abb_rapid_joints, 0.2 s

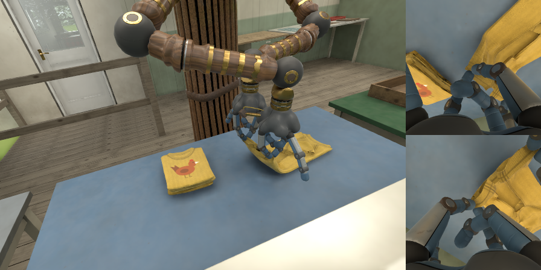R joints 76 67 -117 109 59 -79 -27, 508 -396 121, -7 -3 -100, 34 94 -5, 0, tips 0 -8 177, -26 0 113, 0 12 179, -139 0 161. L joints -16 52 -89 83 49 -80 -8, 374 -348 120, 2 -13 -99, 32 94 -11, 0, tips 0 8 177, 141 0 160, 0 -12 179, 26 0 113. Torso joints 549. Base. Camera 774 -930 586, -63 56 -54, 71 70 -11
T_ROB_R: MoveAbsJ [76.2,67.2,-116.9,109.5,59.4,-78.7,-27.2], vmax, fine, tool0;
T_ROB_R: g_MoveTo 0.3;
T_ROB_R: Set_thumb [0.0,-7.8,176.9];
T_ROB_R: Set_index [-25.7,0.0,113.3];
T_ROB_R: Set_middle [0.2,12.1,179.1];
T_ROB_R: Set_ring [-139.0,0.0,161.1];
T_ROB_L: MoveAbsJ [-16.4,52.0,-88.9,83.3,49.4,-79.7,-8.0], vmax, fine, tool0;
T_ROB_L: g_MoveTo 0.0;
T_ROB_L: Set_thumb [0.0,7.9,177.4];
T_ROB_L: Set_index [140.8,-0.4,160.2];
T_ROB_L: Set_middle [-0.5,-11.7,179.1];
T_ROB_L: Set_ring [25.8,0.0,112.9];
Set_torso [549.1];
Set_base [0.0,0.0,0.0];

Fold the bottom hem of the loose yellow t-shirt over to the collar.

T_ROB_R: MoveAbsJ [74.2,67.8,-116.2,110.2,60.1,-80.4,-25.0], vmax, fine, tool0;
T_ROB_R: g_MoveTo 0.0;
T_ROB_R: Set_thumb [0.0,-2.8,174.6];
T_ROB_R: Set_index [-25.6,0.0,113.3];
T_ROB_R: Set_middle [0.2,5.5,175.7];
T_ROB_R: Set_ring [-140.0,0.0,160.2];
T_ROB_L: MoveAbsJ [-13.8,51.8,-89.2,86.1,49.5,-80.4,-8.2], vmax, fine, tool0;
T_ROB_L: Set_thumb [0.0,3.1,174.5];
T_ROB_L: Set_index [140.4,-0.3,160.4];
T_ROB_L: Set_middle [-0.4,-6.3,176.0];
T_ROB_L: Set_ring [25.7,0.0,113.5];
Set_base [0.0,0.1,0.0];
